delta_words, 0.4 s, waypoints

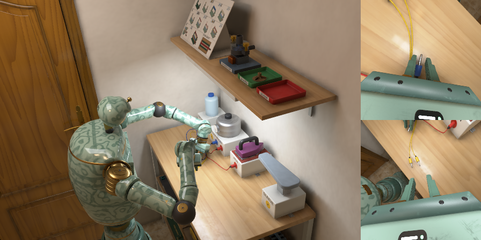R -41 1080 1316, 10 88 46, 99 -5 -12, 30. L -21 1280 1626, -30 91 -30, -72 -1 70, 23. Base. Camera 2166, -5 52 85, 100 9 0

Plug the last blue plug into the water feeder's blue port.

R right 0 L right 6 down 10 away 5
